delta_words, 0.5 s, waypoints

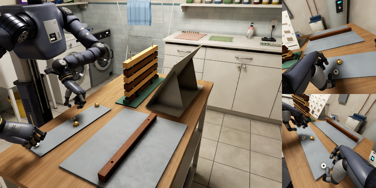R -416 501 593, -3 92 39, 100 0 7, 18, tips 17 24 106, 17 71 108, 6 43 74, -10 40 66, -22 39 59. L -322 492 805, -11 92 -38, -96 0 28, 19, tips 17 -23 106, 17 -70 108, 6 -44 74, -10 -40 66, -21 -39 60. Base. Camera 550, -1 46 89, 100 1 0

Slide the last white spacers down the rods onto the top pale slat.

R left 1 down 44 away 16 open 1t500499500i500500500m500500501r500500500l500500499 L left 6 down 54 near 21 cw 15 open 1t500501500i500500500m500500500r500500500l499500500 B500500500
